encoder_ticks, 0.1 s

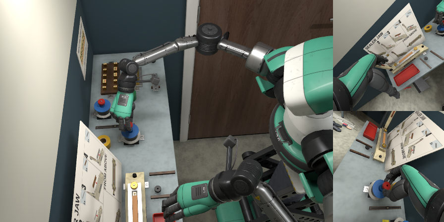R joints 102 45 -91 70 120 -65 -49, 619 -193 101, 0 3 -100, 39 92 3, 20, tips 15 27 124, 24 61 126, 5 62 125, -10 43 56, -22 42 51. L joints 119 65 -74 112 88 -89 39, 481 228 299, 0 0 -100, -99 16 0, 96, tips 15 12 123, 21 -106 124, 4 -106 125, -13 -107 122, -28 -104 102. Torso joints 217. Camera 589 537 1115, -9 -60 -79, -99 16 0
3206,2565,1013,2840,3413,1313,1495,20,15,27,124,24,61,126,5,62,125,-10,43,56,-22,42,51,3406,2792,1206,3327,3050,1031,2486,96,15,12,123,21,-106,124,4,-106,125,-13,-107,122,-28,-104,102,217

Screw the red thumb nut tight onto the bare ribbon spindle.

3192,2565,1014,2840,3409,1324,1488,5,17,46,119,22,50,122,5,54,122,-10,42,56,-21,41,51,3406,2792,1206,3327,3050,1031,2486,96,15,12,123,21,-106,124,4,-106,125,-13,-107,122,-28,-104,102,217
